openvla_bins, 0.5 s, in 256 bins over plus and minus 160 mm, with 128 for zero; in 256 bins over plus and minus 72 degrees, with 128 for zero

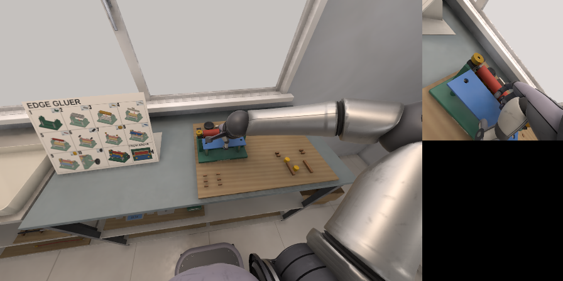R 47 6 571, -1 68 73, -14 -72 68, 32, tips 13 9 93, 13 70 92, 5 38 53, -9 36 47. Base. Head -8 49. Camera 1329, 0 -66 -75

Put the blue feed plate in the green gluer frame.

128 129 141 137 128 129 54 128 128 128 128 128 128 128 128 128 128 128 128 128 128 128 128 128
